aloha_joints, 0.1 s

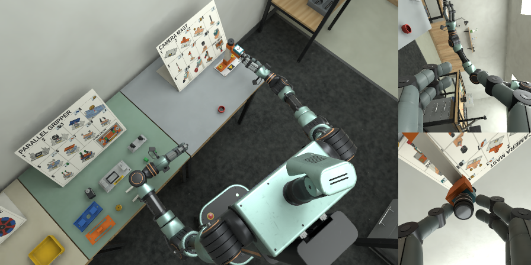R joints 10 29 59 -20 32 -5, 658 -451 186, 99 15 6, -16 78 61, 30, tips 0 -24 145, 12 23 147, -12 23 146. L joints 5 17 90 107 -90 79, 443 106 255, 0 -100 0, -26 0 97, 35, tips 0 27 145, 12 -25 146, -12 -25 147. Torso joints 835. Base. Camera 146 295 1434, 25 -23 -94, -60 -80 3
[0.079, 0.296, 1.564, 1.869, -1.573, 1.382, 0.28, 0.000, 0.027, 0.145, 0.012, -0.025, 0.146, -0.012, -0.025, 0.147, 0.167, 0.508, 1.029, -0.350, 0.553, -0.089, 0.24, 0.000, -0.024, 0.145, 0.012, 0.023, 0.147, -0.012, 0.023, 0.146, 0.835, 0.000, 0.000, 0.000]

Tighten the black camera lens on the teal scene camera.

[0.079, 0.296, 1.565, 1.869, -1.573, 1.382, 0.28, 0.000, 0.027, 0.145, 0.012, -0.025, 0.146, -0.012, -0.026, 0.147, 0.165, 0.514, 1.033, -0.370, 0.557, -0.549, 0.22, 0.000, -0.022, 0.145, 0.012, 0.021, 0.147, -0.012, 0.022, 0.146, 0.835, 0.000, 0.000, 0.000]
